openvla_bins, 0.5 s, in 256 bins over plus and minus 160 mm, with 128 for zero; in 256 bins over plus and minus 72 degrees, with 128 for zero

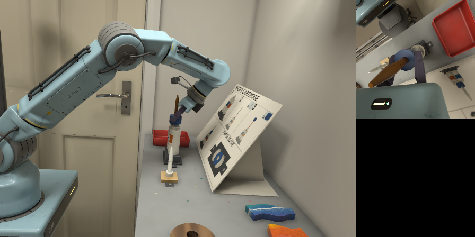R -4 -9 867, -64 69 33, 24 -23 94, 38. Camera 1222, 9 -96 -26

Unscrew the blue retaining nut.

117 127 124 136 46 106 101
